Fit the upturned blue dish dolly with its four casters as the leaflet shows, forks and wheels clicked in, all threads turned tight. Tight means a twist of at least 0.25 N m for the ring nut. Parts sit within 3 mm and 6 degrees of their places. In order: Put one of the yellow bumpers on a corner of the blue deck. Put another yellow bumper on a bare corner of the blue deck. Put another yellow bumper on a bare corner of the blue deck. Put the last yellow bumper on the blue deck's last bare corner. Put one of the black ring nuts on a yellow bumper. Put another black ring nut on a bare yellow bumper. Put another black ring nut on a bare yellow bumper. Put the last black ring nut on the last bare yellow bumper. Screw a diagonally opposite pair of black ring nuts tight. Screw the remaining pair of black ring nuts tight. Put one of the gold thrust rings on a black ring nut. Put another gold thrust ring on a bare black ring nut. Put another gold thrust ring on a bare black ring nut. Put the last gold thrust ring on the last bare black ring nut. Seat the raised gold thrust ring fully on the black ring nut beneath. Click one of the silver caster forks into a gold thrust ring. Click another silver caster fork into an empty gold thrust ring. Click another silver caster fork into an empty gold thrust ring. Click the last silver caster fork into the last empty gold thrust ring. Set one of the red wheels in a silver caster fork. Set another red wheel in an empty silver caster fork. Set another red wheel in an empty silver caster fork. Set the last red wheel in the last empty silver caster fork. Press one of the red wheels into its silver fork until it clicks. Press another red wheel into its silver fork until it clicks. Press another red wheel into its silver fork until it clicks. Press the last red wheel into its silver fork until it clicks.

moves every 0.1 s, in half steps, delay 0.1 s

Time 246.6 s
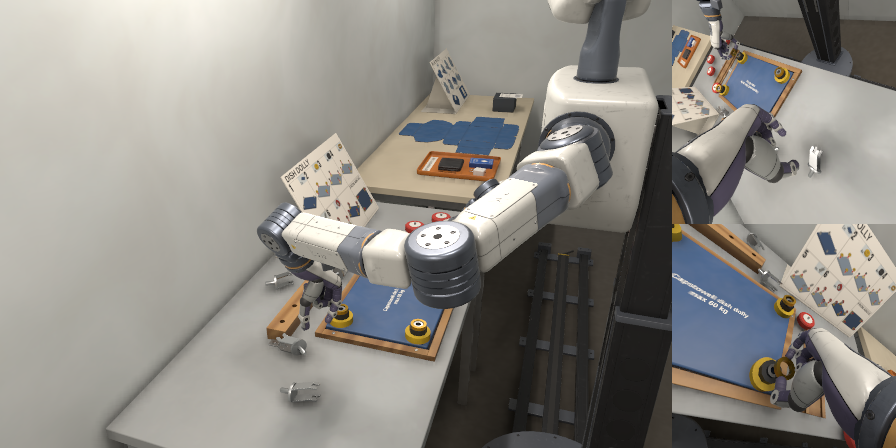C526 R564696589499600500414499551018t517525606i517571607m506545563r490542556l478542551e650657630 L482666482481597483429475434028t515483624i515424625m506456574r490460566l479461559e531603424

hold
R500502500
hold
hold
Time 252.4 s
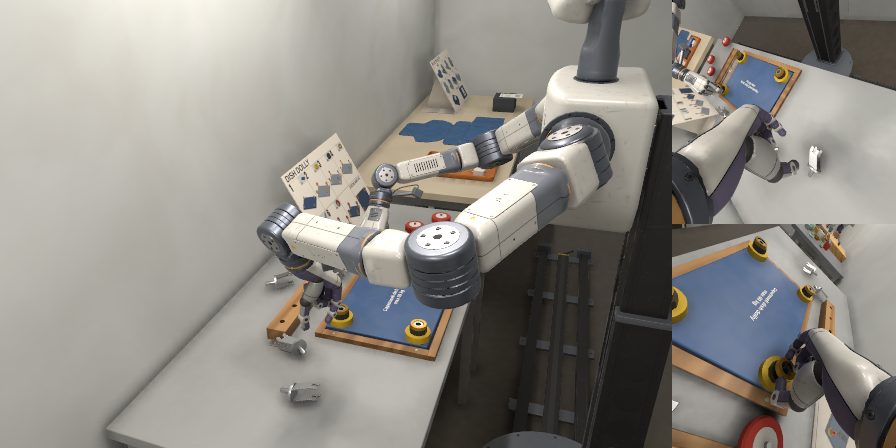C526 R519700605500600500461500408017t517524606i517570607m506544569r490540561l479540555e604638643 L482666482481597483429475434028t515483624i515424625m506456574r490460566l479461559e531603424

Rm500500497l501501498
Rt501505499m500500497r500501497l500501498
hold
R502498500m500501498l500501498
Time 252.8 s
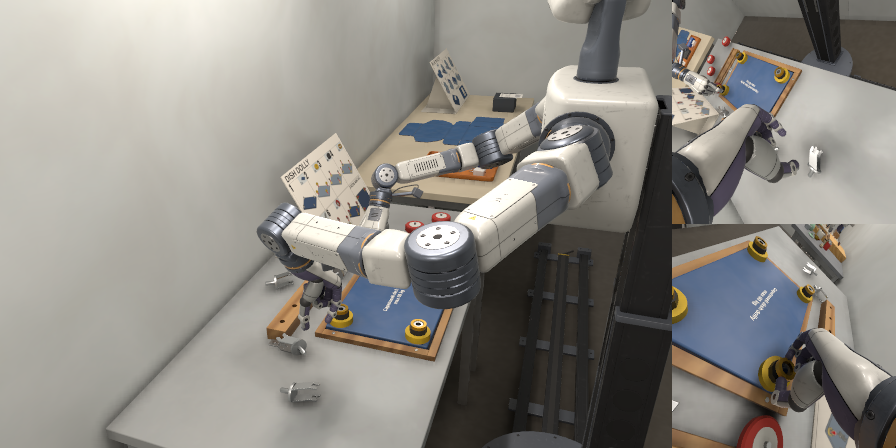C526 R519700605500600500461500408017t517525606i517570607m506544565r490540558l479541552e604638643 L482666482481597483429475434028t515483624i515424625m506456574r490460566l479461559e531603424

R502498502
R502498502r500501499l500501499
R502496500
hold
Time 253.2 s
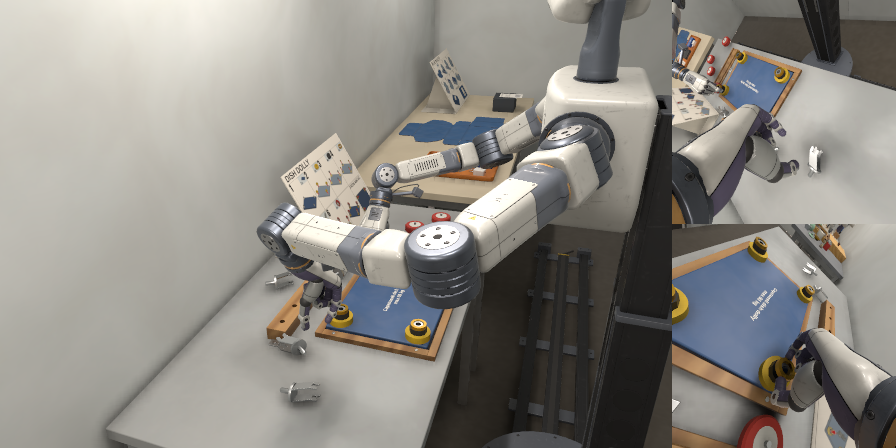C526 R520700605500600500461500408017t517525606i517570607m506545563r490541556l478542551e604638644 L482666482481597483429475434028t515483624i515424625m506456574r490460566l479461559e531603424

R500498500r499502499
hold
hold
R500500502
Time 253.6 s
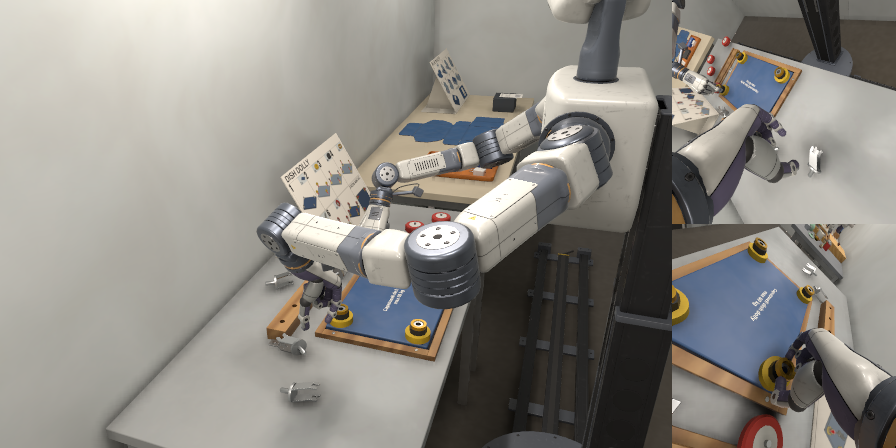C526 R520700605500600500461500408017t517525606i517570608m506545563r490543556l478542551e604638644 L482666482481597483429475434028t515483624i515424625m506456574r490460566l479461559e531603424

hold
R502500502
R502500502
hold
hold
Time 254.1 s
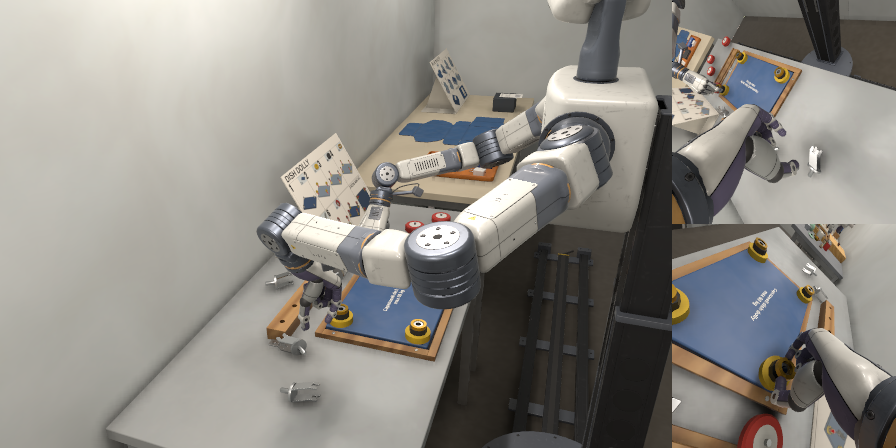C526 R520700606500600500462500408017t517525606i517570608m506545563r490543556l478542551e604638644 L482666482482597483429475434028t515483624i515424625m506456574r490460566l479461559e531603424

hold
R502500502
R502500504
hold
